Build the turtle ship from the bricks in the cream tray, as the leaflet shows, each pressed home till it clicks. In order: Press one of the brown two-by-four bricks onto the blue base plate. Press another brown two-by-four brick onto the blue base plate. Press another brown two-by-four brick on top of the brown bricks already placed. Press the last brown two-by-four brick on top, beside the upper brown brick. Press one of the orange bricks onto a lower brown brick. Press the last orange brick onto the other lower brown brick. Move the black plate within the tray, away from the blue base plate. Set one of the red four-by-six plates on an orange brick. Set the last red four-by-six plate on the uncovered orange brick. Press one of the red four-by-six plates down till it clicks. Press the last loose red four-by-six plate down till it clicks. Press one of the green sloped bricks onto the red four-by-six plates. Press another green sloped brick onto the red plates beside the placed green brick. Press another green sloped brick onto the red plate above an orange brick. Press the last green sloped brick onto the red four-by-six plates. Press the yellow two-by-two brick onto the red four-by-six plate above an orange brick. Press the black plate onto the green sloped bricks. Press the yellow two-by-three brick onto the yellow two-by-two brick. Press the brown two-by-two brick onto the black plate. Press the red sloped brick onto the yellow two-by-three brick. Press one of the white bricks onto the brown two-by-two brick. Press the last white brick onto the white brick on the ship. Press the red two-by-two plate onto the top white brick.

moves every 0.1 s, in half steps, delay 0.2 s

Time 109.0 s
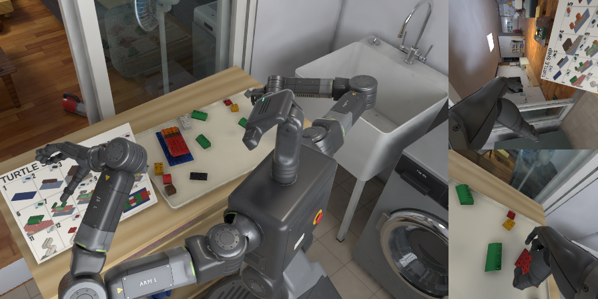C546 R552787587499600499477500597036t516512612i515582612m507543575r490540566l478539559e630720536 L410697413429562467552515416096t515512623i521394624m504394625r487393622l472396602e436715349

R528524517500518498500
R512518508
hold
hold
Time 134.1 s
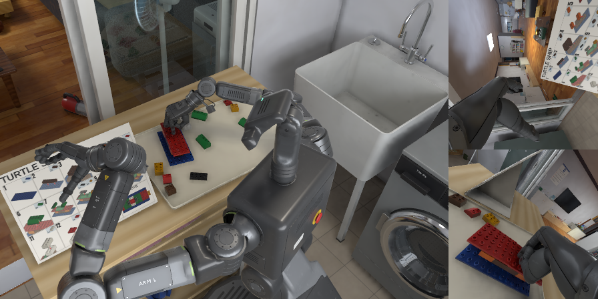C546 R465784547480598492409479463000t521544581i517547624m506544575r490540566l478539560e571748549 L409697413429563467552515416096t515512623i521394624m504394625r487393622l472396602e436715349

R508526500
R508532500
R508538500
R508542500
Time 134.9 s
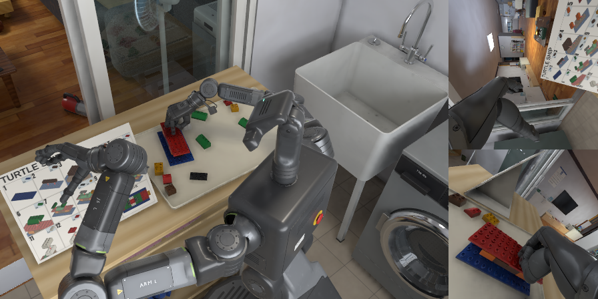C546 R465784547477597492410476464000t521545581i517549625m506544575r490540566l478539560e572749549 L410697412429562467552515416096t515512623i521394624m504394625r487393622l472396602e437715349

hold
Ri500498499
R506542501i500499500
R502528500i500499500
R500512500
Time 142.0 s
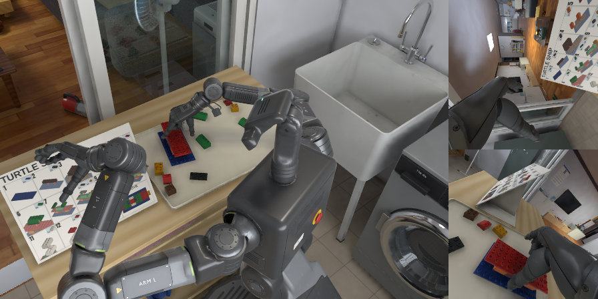C546 R470777536481598493409479463071t515488623i516604624m506544575r490540566l478539560e576747550 L409697413429563467552515416096t515512623i521394624m504394625r487393622l472396602e436715349

R503490507500504500500t500506501i500493501
R508482519500508498500t500509501i500489501
R519478545501518496500t500508501
R528482572502528491500t500506500
R538492601504540489500t500505500
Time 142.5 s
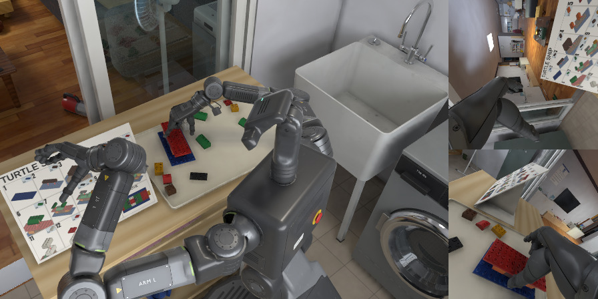C546 R471775539481598493408480466059t515495624i515593627m506544575r490540566l478539560e578745550 L409698413429563467552515416096t515512623i521394624m504394625r487393622l472396602e436715349

R543502618502546487500t500506500i500498500e529476504
R547514627501550485500t500502500i499500500e525474505
R548522629499550484500e515482503
R545532624499550484500i500501500
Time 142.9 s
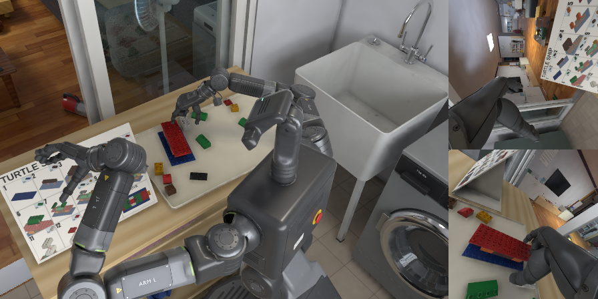C546 R479775562489599499401489495050t515502624i515591626m506544575r490540566l478539560e583741551 L409697413429562467552515416096t515512623i521394624m504394625r487393622l472396602e436715349

R540538610499544486500
R531542584500534490500
R521542557501522494500
R512532530499512496500
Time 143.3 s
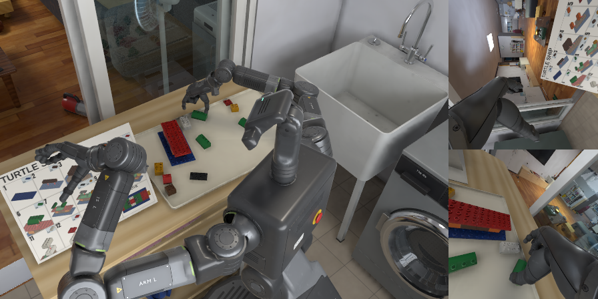C546 R486782584498600500403498525051t515502624i515592626m506544575r490540566l478539560e583740551 L409697413429562467552515416096t515512623i521394624m504394625r487393622l472396602e436715349

R507520513500506498500
R502510502
hold
hold
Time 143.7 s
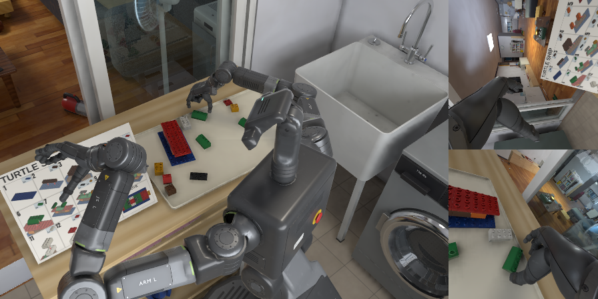C546 R488787588500600499405500531051t516502624i515592626m506544575r490540566l478539560e582742551 L409697413429562467552515416096t515512623i521394624m504394625r487393622l472396602e436715349

hold
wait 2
R502512498
R502526498502500500500
R502532498
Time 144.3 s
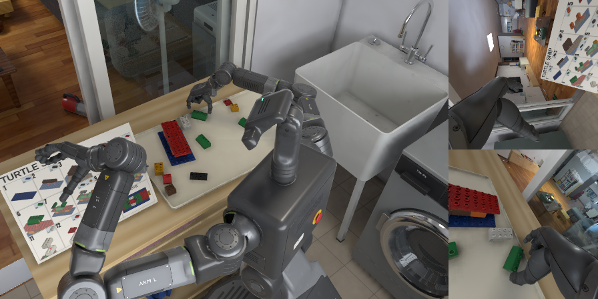C546 R488788588500600499405500530051t516502624i515592626m506544575r490540566l478539560e582742551 L409697413429562467552515416096t515512623i521394624m504394625r487393622l472396602e436715349

R502524498
hold
R502504498
hold
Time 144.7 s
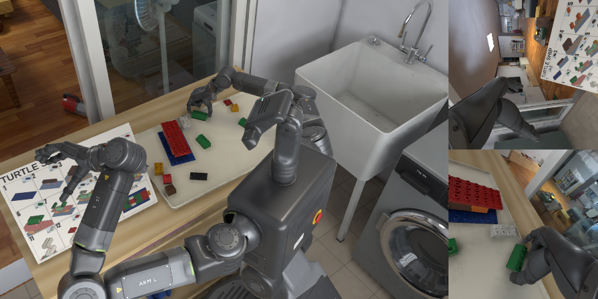C546 R488793587500600500405500530051t516502624i515592626m506544575r490540566l478539560e583744551 L409698413429562467552515416096t515512623i521394624m504394625r487393622l472396602e436715349

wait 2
Rt500504500i500499499
Rt500506500i500497499
Ri500496500
Rt500505500i500493500
Rt500505500i500493500
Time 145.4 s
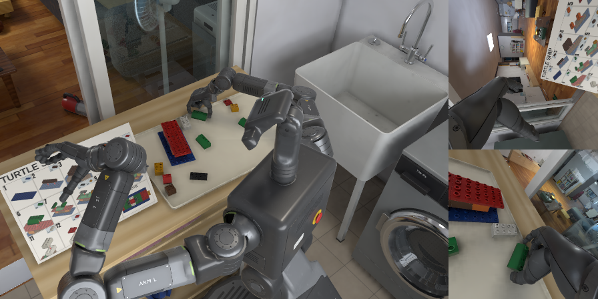C546 R488794587500600500405500530045t516506624i515589625m506544575r490540566l478539560e583744551 L409697413429562467552515416096t515512623i521394624m504394625r487393622l472396602e436715349

Rt500505500
Rt500502500
Rt500509500i500491500m501500498r500500498l501501498
Rt500516499i501484499m501500497r500500497l501500497
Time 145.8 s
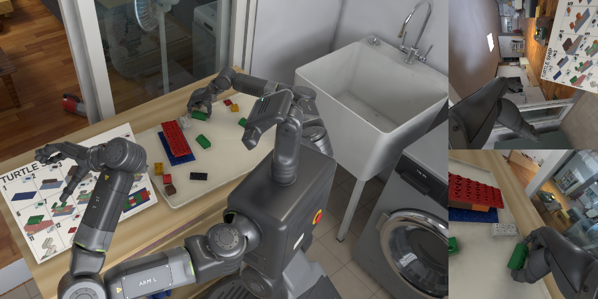C546 R488794587500600500405500530041t515509624i515584625m506544575r490540566l478539560e583744551 L409697413429562467552515416096t515512623i521394624m504394625r487393622l472396602e436715349

Rt500518499i501482499m500500497l501500497
R500496500t501519498i502482498m500500497r500500497l501500497
R500488500t501519498m500500497r500500497
R500478498m500500497l501501498
R498464488500504502500i501482498m500500497r500500497l500500498
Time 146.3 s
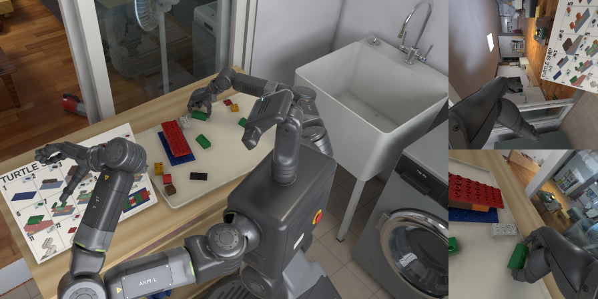C546 R488793587500600500405500530039t515510624i515583625m506544571r490540562l479539556e582744551 L409697413429562467552515416096t515512623i521394624m504394625r487393622l472396602e436715349

R491452477500510500500
R481446457500522500500t502519498m500500497r500501497l500500498
R472446438500532500500
R461452414500542500500m500500497r500501498l500501498e478486504
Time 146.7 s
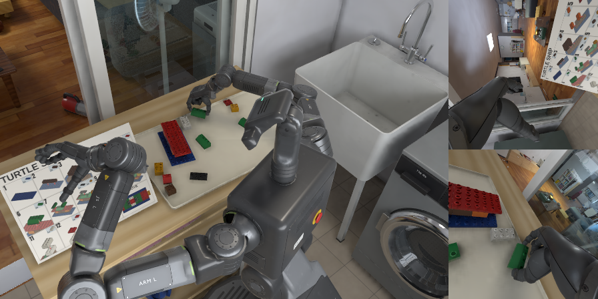C546 R486785584500600500407500537039t515510624i515583625m506544567r490540559l479539554e583741551 L409697413429562467552515416096t515512623i521394624m504394625r487393622l472396602e436715349

R454456399500550500500
R445466384500558500500m500501498r500501498l500501499
R441474377498562500500
R442482379498562500500
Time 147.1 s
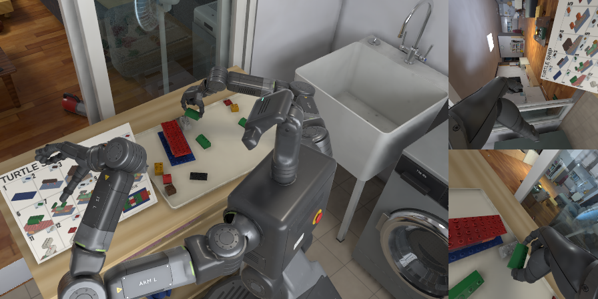C546 R479778569500600500419500559039t516510624i515583625m506544564r490541557l478540552e576740551 L410697413429562467552515416096t515512623i521394624m504394625r487393622l472396602e436715349

R445488384500560500500m500500499r500502499l500501499e377510475
R455498403500550500500
R467504427500538500500
R483512456500524498500
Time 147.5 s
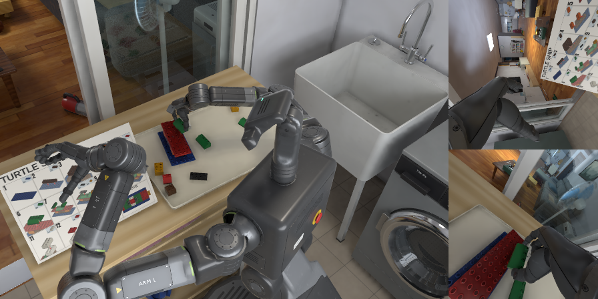C546 R469775546500600500449500586039t516510624i515583625m506545563r490542556l478541551e554742547 L409698413429563467552515416096t515512623i521394624m504394625r487393622l472396602e436715349

R493512477
R499508494498504500500
R502502500
hold
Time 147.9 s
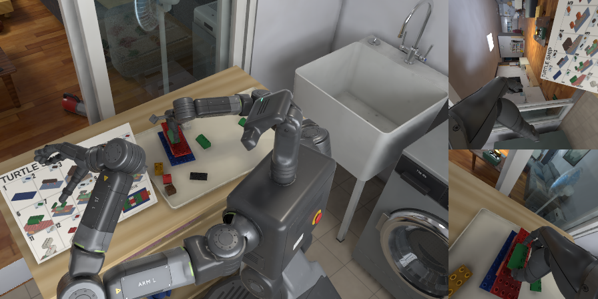C546 R465777538500600501462500592039t516510624i515583625m506545563r490543556l478542551e547744544 L409698413429563467552515416096t515512623i521394624m504394625r487393622l472396602e436715349

hold
hold
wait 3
R500504502500500498500
R498510502
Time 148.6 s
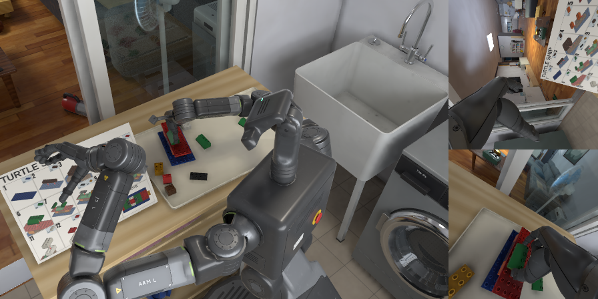C546 R465777538500600500462500592039t516510624i515583625m506545563r490543556l478542551e547745544 L409698413429563467552515416096t515512623i521394624m504394625r487393622l472396602e436715349

R498514502
R502512500
R504508499
R504502499
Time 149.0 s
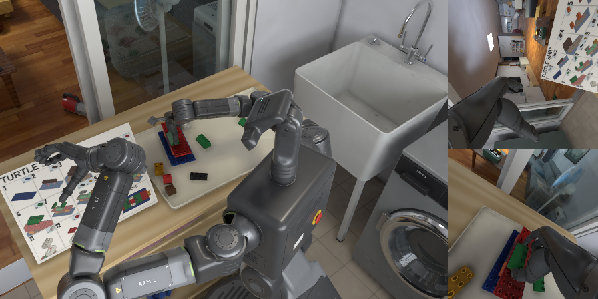C546 R464780538501600499462501592039t516510624i515583625m506545563r490543556l478542551e547746543 L409698413429563467552515416096t515512623i521394624m504394625r487393622l472396602e436715349

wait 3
R504504499t501529495i502472495m500500501r499500501l501500501
R504510501498500498500t502539490i504462490
R504516501t502540490i504461490
R506520501496500499500t503540490i505460489
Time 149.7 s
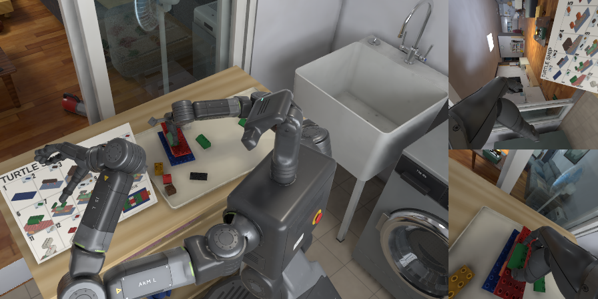C546 R464780538500600500462500592039t515510624i515583625m506545563r490543556l478542551e547746543 L409698413429563467552515416096t515512623i521394624m504394625r487393622l472396602e436715349

R506526501m500500499r500500499l500500499
R507530503
R506532501
R506532501
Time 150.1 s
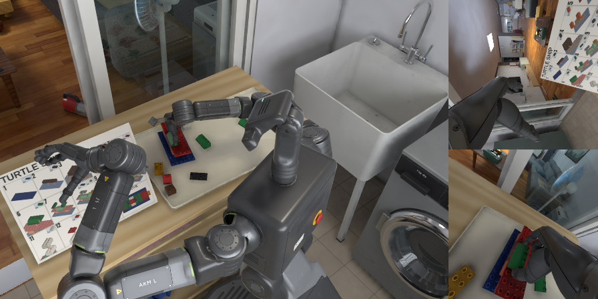C546 R464781538500600498462501592038t515511624i515583625m506545563r490543556l478542551e547747543 L410698413429563467552515416096t515512623i521394624m504394625r487393622l472396602e436715349

R506534501
hold
hold
R506530501t502537491i504463491
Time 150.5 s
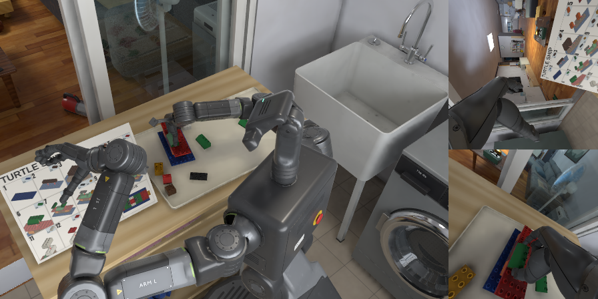C546 R464781538499600499462501592038t515511624i515583625m506545563r490543556l478542551e548747543 L410697412429562467552515416096t515512623i521394624m504394625r487393622l472396602e436715349

R506522501t502532493i503468493
R504514501499500496500t502528495i503472495
R504510499t501526496i502474496
R504506499502500498500t501524497i502476497
R504504499t501523497i502477497
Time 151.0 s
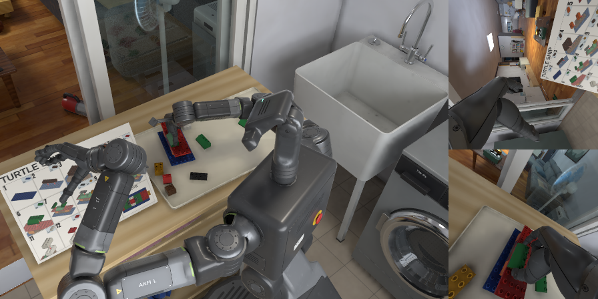C546 R464781538500600499462501592039t515511624i515583625m506545563r490543556l478542551e547747543 L409698413429563467552515416096t515512623i521394624m504394625r487393622l472396602e436715350

R504502499t501522497i502478497
Rt501521497i502479497
R504500499t501521498i502480498
Rt501520498
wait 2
R504498499t500515499i501485499
